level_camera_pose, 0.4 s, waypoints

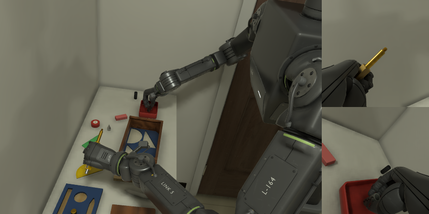R 30 704 996, 0 100 0, -62 0 78, 7, tips 12 29 104, 19 48 105, 5 51 105, -9 36 46, -18 36 43. L -140 602 584, -47 69 55, 83 56 0, 17, tips -11 -5 100, 17 -35 53, 4 -35 55, -8 -32 46, -18 -31 47. Base. Camera 1516, 7 57 82, 99 -12 0
R507676499500600500438500578007t500500500i500500500m500500500r500500500l500500500 L465651396453569555583556500017t500500500i500500500m500500500r500500500l500500500 B500500500

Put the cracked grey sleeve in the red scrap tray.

R507676499499600500438500578010t500499500i500501500m500501500 L465651396453569555583556500019t499500499i500499499m500499499r500499501l500497497
